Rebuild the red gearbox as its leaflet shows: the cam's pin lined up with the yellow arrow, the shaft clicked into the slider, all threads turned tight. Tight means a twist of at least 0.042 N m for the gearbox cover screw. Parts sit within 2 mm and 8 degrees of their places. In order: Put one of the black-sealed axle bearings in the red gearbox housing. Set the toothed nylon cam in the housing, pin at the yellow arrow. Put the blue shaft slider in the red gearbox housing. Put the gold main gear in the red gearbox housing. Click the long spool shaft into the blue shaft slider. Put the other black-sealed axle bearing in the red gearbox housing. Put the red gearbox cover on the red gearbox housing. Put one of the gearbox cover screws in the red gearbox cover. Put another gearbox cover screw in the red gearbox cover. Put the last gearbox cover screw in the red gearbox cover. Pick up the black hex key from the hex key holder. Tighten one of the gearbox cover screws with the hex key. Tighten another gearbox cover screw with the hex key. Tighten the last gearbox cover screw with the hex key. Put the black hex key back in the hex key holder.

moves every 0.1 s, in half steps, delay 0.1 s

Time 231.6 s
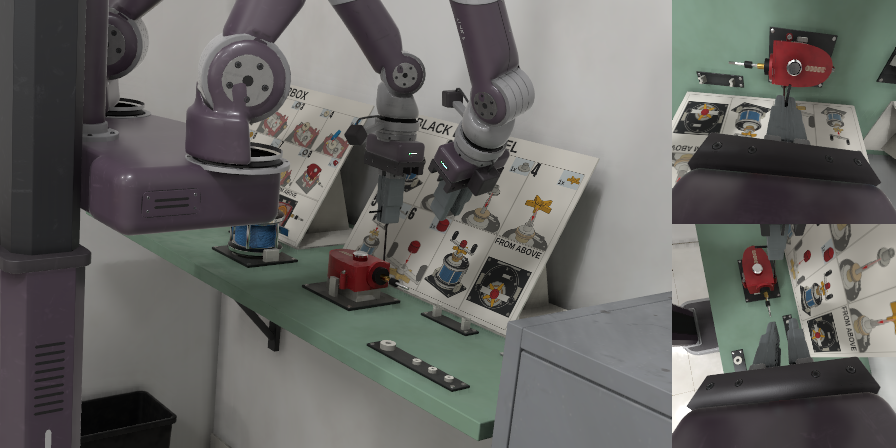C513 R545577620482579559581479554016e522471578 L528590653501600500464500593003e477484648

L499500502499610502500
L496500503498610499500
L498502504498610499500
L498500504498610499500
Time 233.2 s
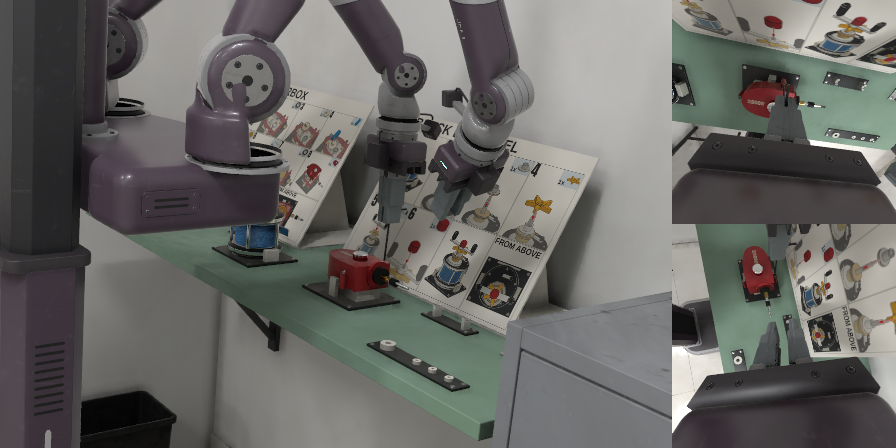C513 R545577620482579559581479554016e522471578 L528590653500600500568500427003e478485649

hold
hold
hold
L497494501501488498500
L497490501501476498500
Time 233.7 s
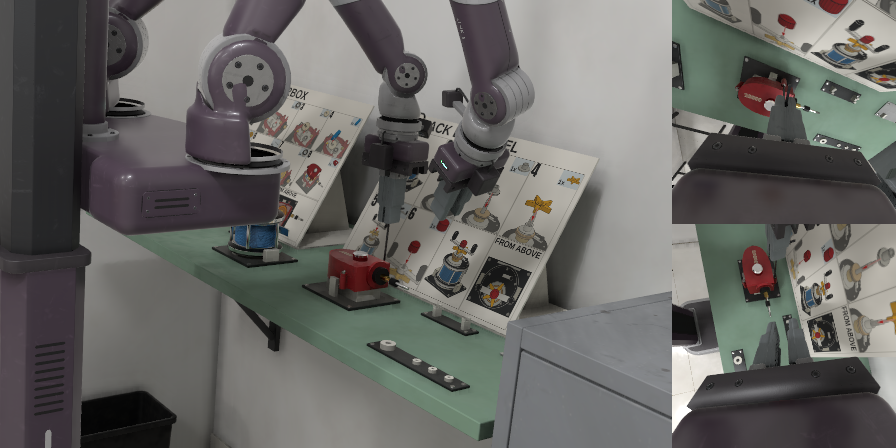C513 R545577620482579559581479554016e522471578 L528590653500600500575500434003e478485649

L497482501500476500500
L496476500500482500500
L496474500500480500500
L495476502500470500500
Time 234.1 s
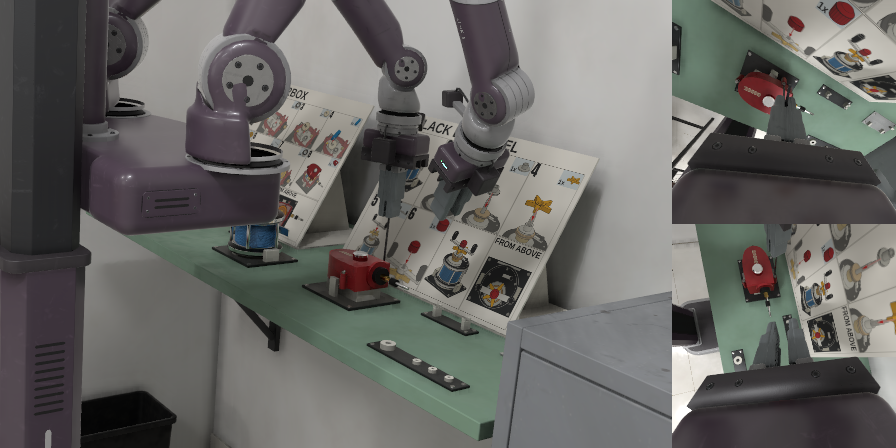C513 R545577620482579559581479554016e522471578 L528586653501600500585499447003e476482649

L490484506499448502500
L487492507500424500500
L484496509500404500500
L482498508502390501500
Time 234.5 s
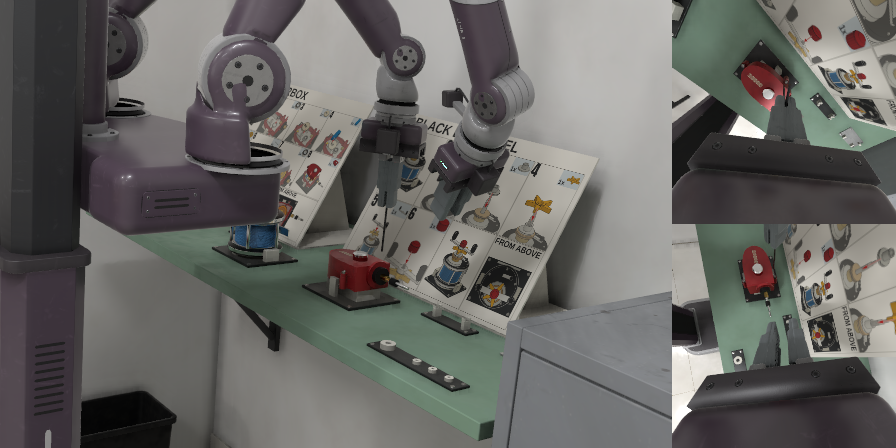C513 R545577620482579559581479554016e522471578 L526584654501600500599499488003e474480649

L480500507502386501500
L480498507500384500500
L481498510500382500500
L481498510500382500500
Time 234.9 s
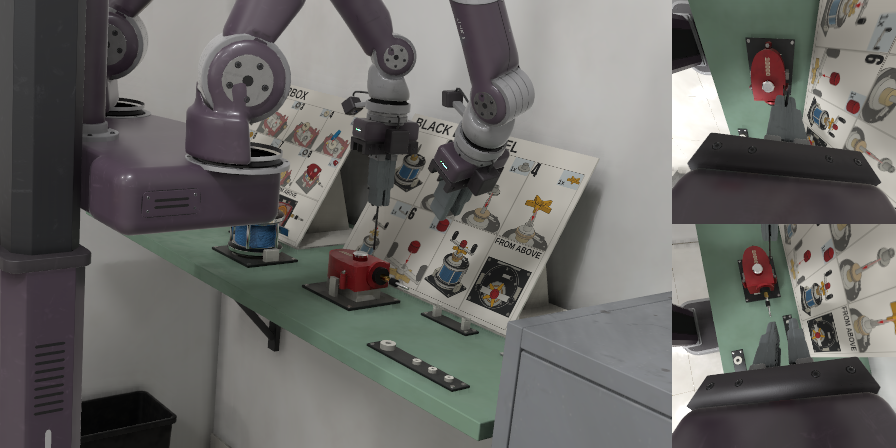C513 R545577620482579559581479554016e522471578 L523584656500600500575499566003e472478650

L479498509500382500500
L479498509500382500500
L481498510500384500500
L481498510500384500500
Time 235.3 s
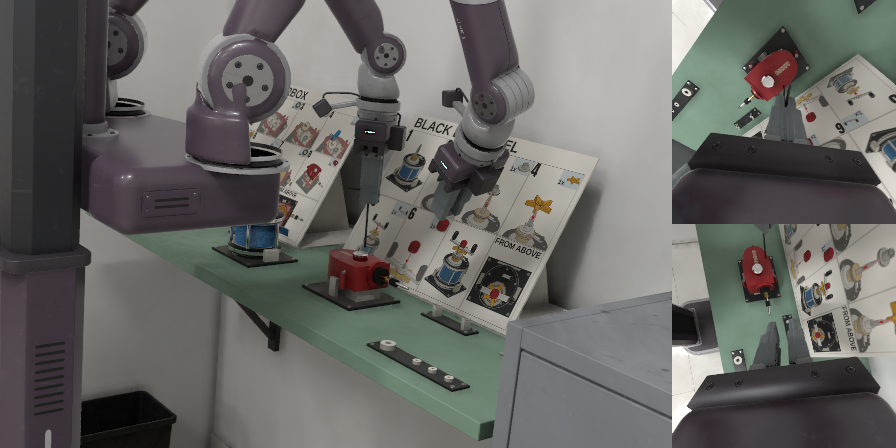C513 R545577620482579559581479554016e522471578 L519584658500600500500500600003e470477651

L481498510500382500500
L479498509500382500500
L479498509500382500500
L481498510500382500500
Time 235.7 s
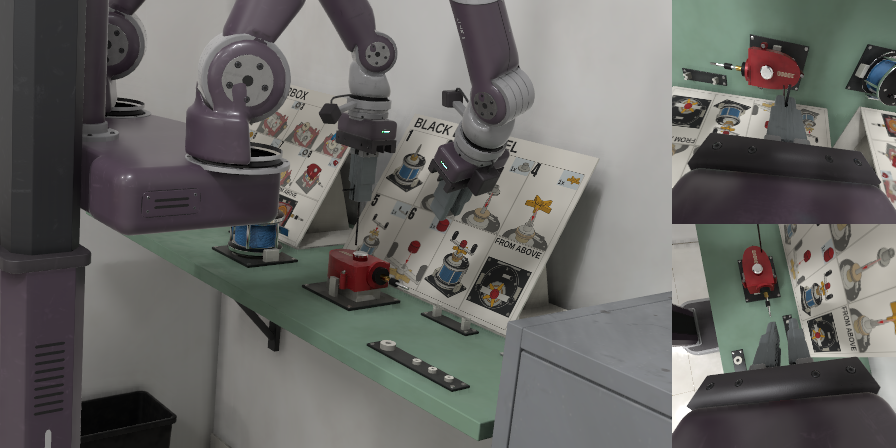C513 R545577620482579559581479554016e522471578 L515584659500600500425500566003e468475652

L481498510500382500500
L482498508500384500500
L482498508500388500500
L484498509500394500500
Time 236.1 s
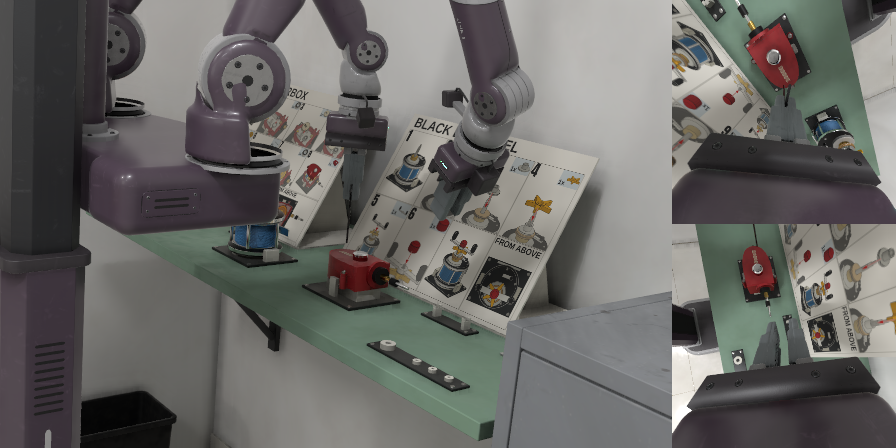C513 R545577620482579559581479554016e522471578 L512584661500600500401500487003e466474653

L484498509500406500500
L485498506502418501500
L489500503502434501500
L489502503501448498500
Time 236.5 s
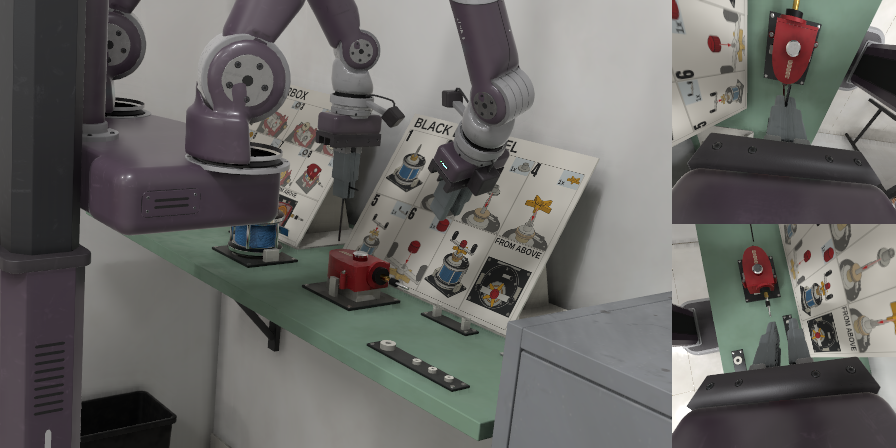C513 R545577620482579559581479554016e522471578 L509584663500600500425500433003e465473654

L492506502501466498500
L495508502500482500500
L496506500500492500500
L497504501
